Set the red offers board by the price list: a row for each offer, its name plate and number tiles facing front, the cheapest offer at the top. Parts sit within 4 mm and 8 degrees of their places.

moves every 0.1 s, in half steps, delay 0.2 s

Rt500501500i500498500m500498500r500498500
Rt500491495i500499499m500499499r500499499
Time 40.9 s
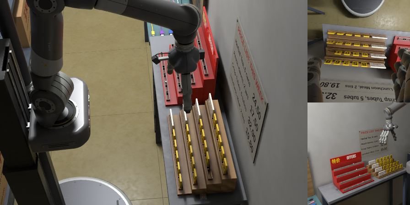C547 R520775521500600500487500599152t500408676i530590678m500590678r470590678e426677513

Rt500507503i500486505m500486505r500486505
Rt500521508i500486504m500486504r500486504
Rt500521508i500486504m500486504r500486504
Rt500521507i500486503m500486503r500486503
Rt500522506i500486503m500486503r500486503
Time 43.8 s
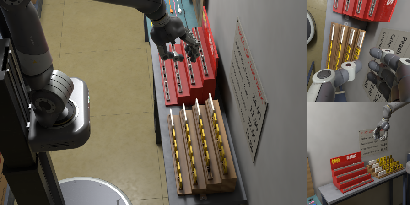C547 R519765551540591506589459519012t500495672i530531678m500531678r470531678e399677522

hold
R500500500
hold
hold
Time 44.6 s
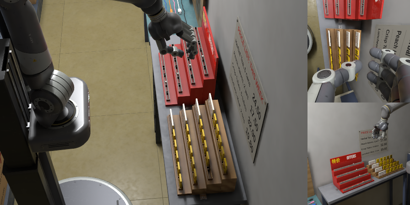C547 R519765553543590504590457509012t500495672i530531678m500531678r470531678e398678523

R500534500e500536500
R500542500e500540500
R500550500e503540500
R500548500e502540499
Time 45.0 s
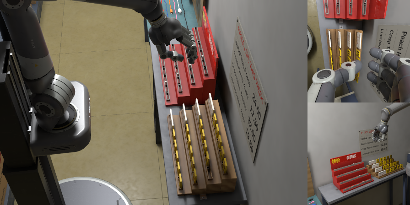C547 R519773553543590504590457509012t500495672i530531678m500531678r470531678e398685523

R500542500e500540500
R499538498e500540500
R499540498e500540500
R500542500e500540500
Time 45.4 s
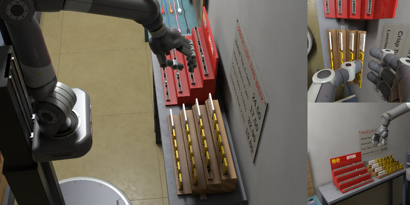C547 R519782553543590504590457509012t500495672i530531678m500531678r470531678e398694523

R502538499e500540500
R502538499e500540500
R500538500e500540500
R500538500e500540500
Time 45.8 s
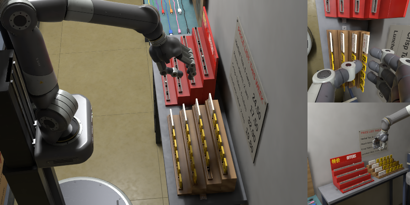C547 R519791553543590504590457509012t500495672i530531678m500531678r470531678e398703523

R500540500e500540500
R500538500e500540500
R500540500e500540500
R500542500e500540500
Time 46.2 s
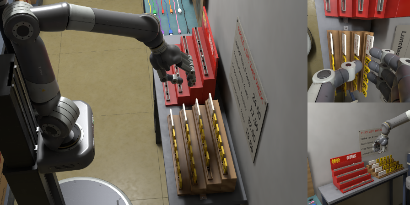C547 R519800553543590504590457509012t500495672i530531678m500531678r470531678e398712523

R500542500e500540500
R500540500e500540500
R500538500e498540501
R500538500e500540500
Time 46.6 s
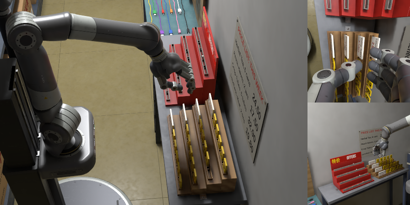C547 R519810553543590504590457509012t500495672i530531678m500531678r470531678e399721523

R500538500e499540498
R500540500e499540498
R499540498e498540501
R499538498e498540501
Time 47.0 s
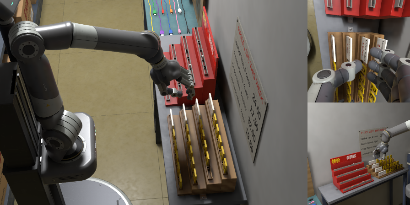C547 R519818553543590504590457509012t500495672i530531678m500531678r470531678e398730523

R500532500e497540500
R500524500e497538500
R500514500e497522500
hold
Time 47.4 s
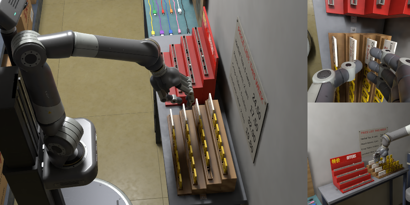C547 R519826553543590504590457509012t500495672i530531678m500531678r470531678e398739523

hold
R503524497
R506546495501502502500
R509552495
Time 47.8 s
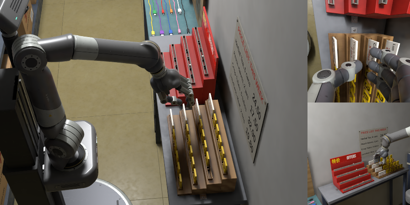C547 R519827553543590504590457509012t500495672i530531678m500531678r470531678e399739523

R509548495
R503544497
R500536500
R499528498
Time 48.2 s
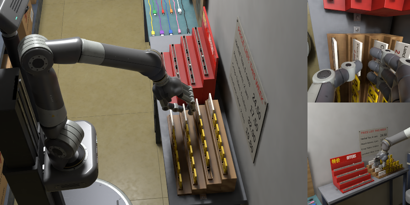C547 R521839552542591504590458508012t500495672i530531678m500531678r470531678e405739522

R499522498
R500516500
R500510500
hold
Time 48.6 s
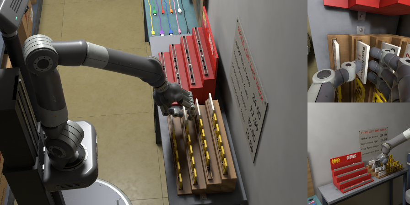C547 R521845552542591504590458508012t500495672i530531678m500531678r470531678e408738521

hold
hold
Rt500510494m500497501
hold
Rm500497501
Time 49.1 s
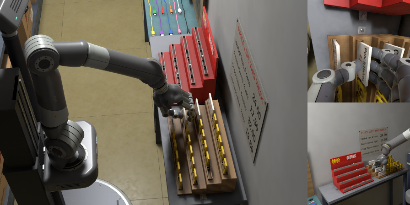C547 R521846552542591504590457508012t500495672i530531678m500531678r470531678e408738521

Rt500505497m500497501
Rt500503498m500497501
Rt500503498
Rt500503498m500496501
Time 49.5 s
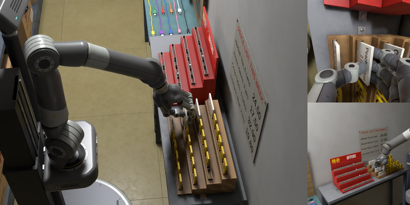C547 R521845552542590504590457508001t500504666i530531678m500529680r470531678e408738521

Rm500495500
Rt500502499
Rt500501500
Rt500500501
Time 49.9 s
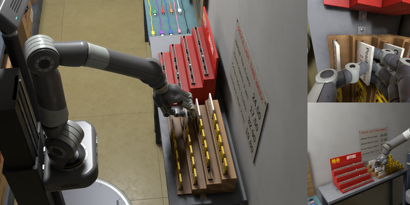C547 R521845552542590504590457508000t500506666i530531678m500527681r470531678e408738521

hold
R500498500
R500490500
R501476502
R501460507
R502448519
R507444546500500497500
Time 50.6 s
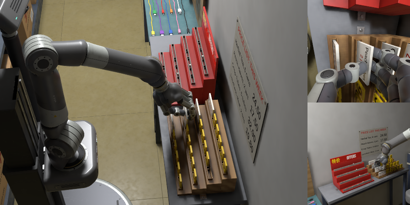C547 R521842553542590504590457508000t500505667i530531678m500527681r470531678e405739522

R511448574
R512456591500500497500
R513464595
R511470596500500497500
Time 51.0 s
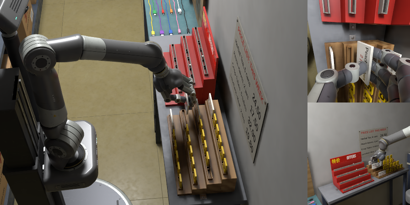C547 R523829568544590504589456508000t500505667i530531678m500527681r470531678e408738522

R513474598500500497500
R514474600502500496500
R514476600
R513476598500498497500
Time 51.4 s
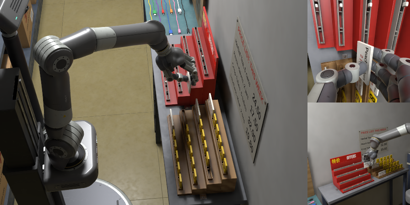C547 R525823587545589504589455507000t500505667i530531678m500527681r470531678e425739519

R514476600499498496500e592526521
R514476600501500494500e585530534
R514476600
R511476599502498496500
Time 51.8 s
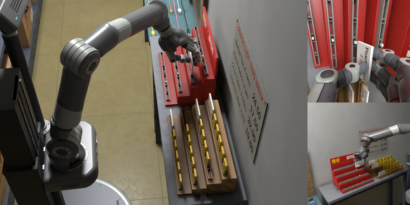C547 R528818609547588504588453508000t500505667i530531678m500527681r470531678e445745524

R511478599
R514478600501500494500
R516482598
R514488590
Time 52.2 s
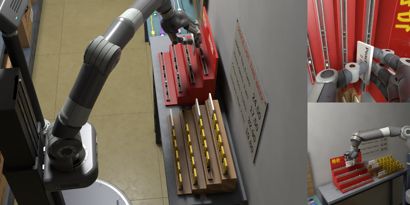C547 R531812634549587504587451507000t500505667i530531678m500527681r470531678e457754541

R515494575502498496500
R516504554
R515514534
R511514514500500497500
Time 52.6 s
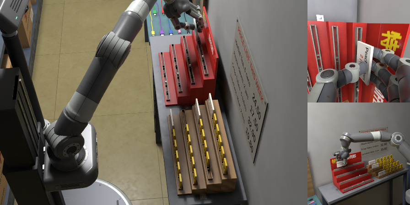C547 R534810650550586505586450508000t500505667i530531678m500527681r470531678e461764557

R507510505
R502506499502500499500
Rt500501498
Rt500501497
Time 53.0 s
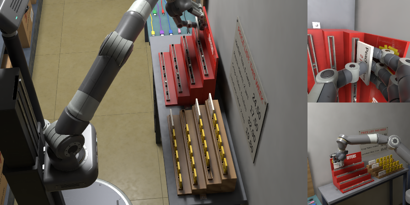C547 R536813653551586505585448508000t500505667i530531678m500527681r470531678e462766559

hold
hold
R501502502500498497500i500501500
R500506503501498494500t500501500i500502500e504500492
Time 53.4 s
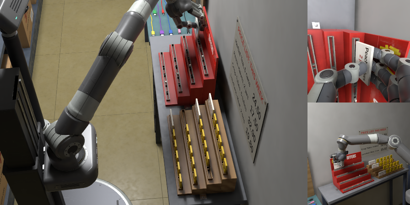C547 R536813653551586505585448507000t500505665i530530678m500526681r470531678e462766559

R500510500
R502514499t500501501i500499500
R500516500t500503500i500499500
R500518500t500504500
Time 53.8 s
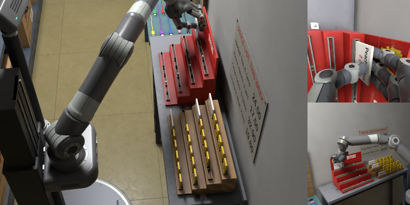C547 R536815653554584506584446508000t500505665i530531678m500526681r470530678e463766558

R500514500
Rt500501501
Rt500498502
Rt500499498
